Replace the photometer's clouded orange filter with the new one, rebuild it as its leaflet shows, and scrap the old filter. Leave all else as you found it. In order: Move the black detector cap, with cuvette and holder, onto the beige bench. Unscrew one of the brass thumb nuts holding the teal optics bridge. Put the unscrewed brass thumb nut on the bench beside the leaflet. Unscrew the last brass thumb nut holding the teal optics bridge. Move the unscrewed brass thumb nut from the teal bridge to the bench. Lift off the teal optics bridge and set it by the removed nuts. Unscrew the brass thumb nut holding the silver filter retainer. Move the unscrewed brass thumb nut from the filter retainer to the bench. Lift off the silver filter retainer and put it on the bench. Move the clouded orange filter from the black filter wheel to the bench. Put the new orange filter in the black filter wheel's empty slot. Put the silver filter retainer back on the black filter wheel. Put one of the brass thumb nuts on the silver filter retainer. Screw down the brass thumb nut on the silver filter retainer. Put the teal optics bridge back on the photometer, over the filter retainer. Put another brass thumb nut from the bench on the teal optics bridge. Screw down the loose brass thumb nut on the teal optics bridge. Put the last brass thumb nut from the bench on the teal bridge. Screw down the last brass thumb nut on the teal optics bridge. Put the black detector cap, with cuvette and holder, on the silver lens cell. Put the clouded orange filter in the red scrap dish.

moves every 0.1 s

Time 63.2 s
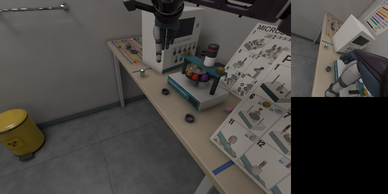C538 R510536357500600500511500599081t513490603i518589604m503589605r489590602l476588586e559506291 E506538

R499500499
hold
Ri501500500r500491501l500498501
R499499499m501500500r500464495l502480506
Ri502500500m502500500r502447472l505455497
Rr502458456l506449473
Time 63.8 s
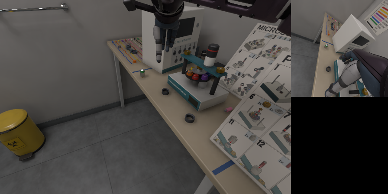C538 R510536357500600500511500599081t513490603i519589604m504589605r489563601l478574591e559506291 E506538

Rr502482464l503470461
Rl501491470
Rl500500489
Rr500501496l501500496
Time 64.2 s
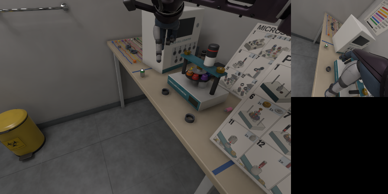C538 R510536357500600500511500599081t513489603i520589604m505589605r492533559l482532553e559506291 E506538

R499498499
R499494499r500500498e500494500
R499488499e500488500
R499482499e500483500
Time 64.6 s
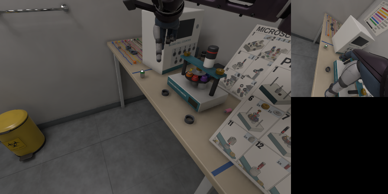C538 R510536357500600500511500599081t513489603i520589604m505589605r492534556l482532551e559505291 E506539

R499478500e499480500
R498474500e498478500
R498475499e499478500
R499477499e500478500
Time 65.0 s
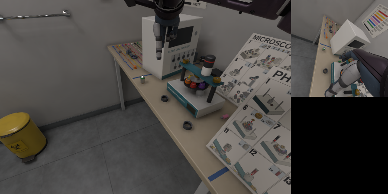C538 R510534357500600500511500599081t513489603i520589604m505589605r492533556l482532551e559504291 E506539

R499479499e500479500
R499479499e500479500
R499479499e500479500
R499478499e500479500
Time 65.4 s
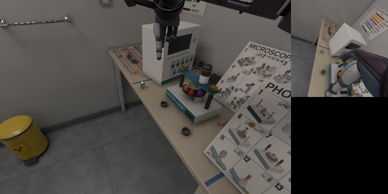C538 R510534357500600500511500599081t513489603i520589604m505589605r492533556l482532551e559506291 E506538

R499480499e500480500
R498482499e500481500
R498480499e500480500
R499480499e500480500
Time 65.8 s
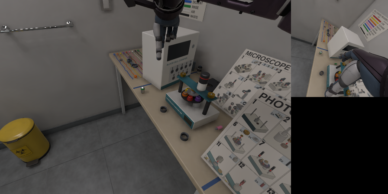C538 R510534357500600500511500599081t513489603i520589604m505589605r492533556l482532551e559506291 E506539

R499480499e500480500
R499480499e500480500
R499479499e500480500
R499480499e500480500
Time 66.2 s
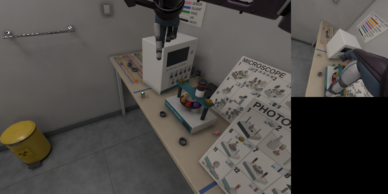C538 R510534357500600500511500599081t513489603i520589604m505589605r492533556l482532551e559506291 E506538

R499480499e500481500
R498482499e501482501
R498487499e502483501
R499493499e502489501
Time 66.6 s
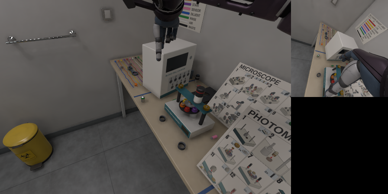C538 R510535357500600500511500599081t513489603i520589604m505589605r492533556l482532551e559505291 E506539

hold
hold
hold
hold
hold
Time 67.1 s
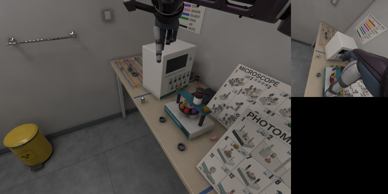C538 R510536357500600500511500599081t513489603i520589604m505589605r492533556l482532551e559506291 E506539

R498499499
R496500498500500502500
R493501497498500506500
R489502495497500512500e505500498
R484502492495500517500e507499497
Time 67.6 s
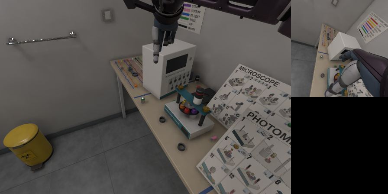C538 R508537356493600498511503599081t513489603i520589604m505589605r492533556l482532551e561507291 E506538

R480500489494501521500e509501497
R477497488492502526500e512503498
R475493486489503531500e514503497
R473487484487504535500e516504496
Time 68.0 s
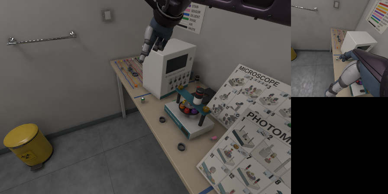C538 R497536351454588487510520598081t513489603i520589604m505589605r492533556l482532551e565507290 E506538

R473479483484507539500e517505495
R476471484481509543500e519506494
R481463487477511546500e520506494
R489455492473514549500e522507493
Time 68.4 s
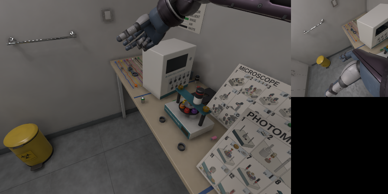C538 R486525345415548478502545589081t513489603i520589604m505589605r492533556l482532551e573509287 E506539

R500449499470516551500e522508492
R512448507466518552500e522510491
R524449515461520553500e521510491
R535456522458520554500e520509491
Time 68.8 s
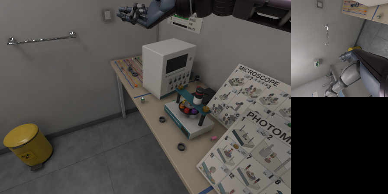C538 R488501346405469499475574563081t513489603i520589604m505589605r492533556l482532551e582512283 E506539

R543467528455520554500e518508490
R549483531452521554500
R550500530450520553500
R548516526449520552500e511504493
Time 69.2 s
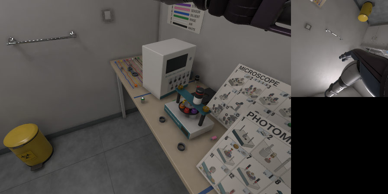C538 R509488361460431561429565526081t513489603i520589604m505589605r492533556l482532551e588515279 E506539

R544530519449520550500
R538542510449520548500
R534550501450520546500
R529555491452521542500
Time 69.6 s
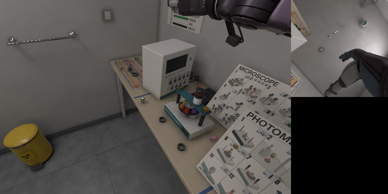C538 R532508369523501597403508523081t513489603i520589604m505589605r492533556l482532551e592517277 E506538

R525555481455520538500
R520551474457519534500
R516545469460517530500e511512494
R511540465463515526500e512514494
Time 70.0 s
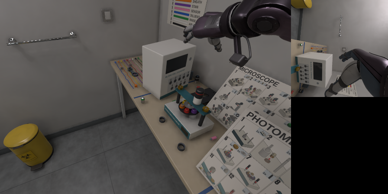C538 R542533358528570565417484553081t513489603i520589604m505589605r492533556l482532551e597521274 E506538

R508533465466513522500e511513494
R505525465469511518500e509511494
R503519468474509515500e508510494
R502513472478507512500e508509494
